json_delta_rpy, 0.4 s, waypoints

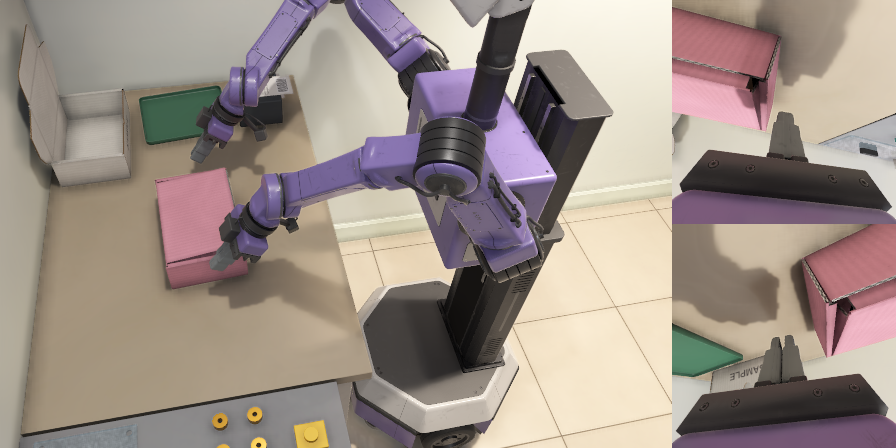R 590 -227 77, 56 2 -82, 11 99 10, 6. L 569 98 94, 60 0 -80, -8 100 -5, 0. Base. Camera 526 818 1047, -16 -62 -77, -98 20 4

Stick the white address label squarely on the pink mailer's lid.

{"right": {"position": {"x": -44.5, "y": -59.8, "z": 39.5}, "rotation": {"roll": 3.4, "pitch": 17.0, "yaw": -24.1}, "grip": 0.20}, "left": {"position": {"x": 1.1, "y": -81.0, "z": 28.5}, "rotation": {"roll": 0.2, "pitch": 1.5, "yaw": -0.3}}}
